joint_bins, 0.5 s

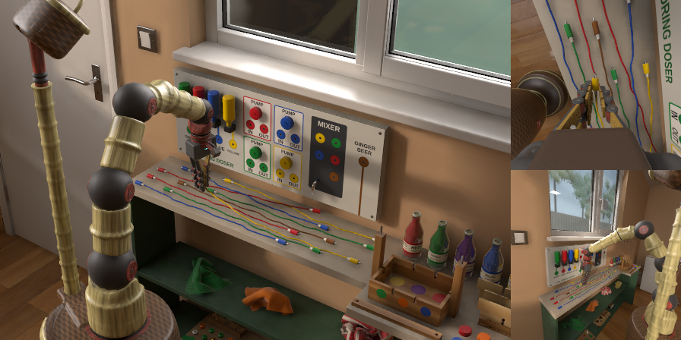R joints -35 9 20 93 3 52 -66, 499 344 73, 5 9 -99, 99 15 6, 13. Torso joints 8. Base. Camera -512 -1530 1346, 47 73 -50, 84 -54 0

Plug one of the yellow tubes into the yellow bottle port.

131 115 129 135 133 110 188 22 128 128 128 128
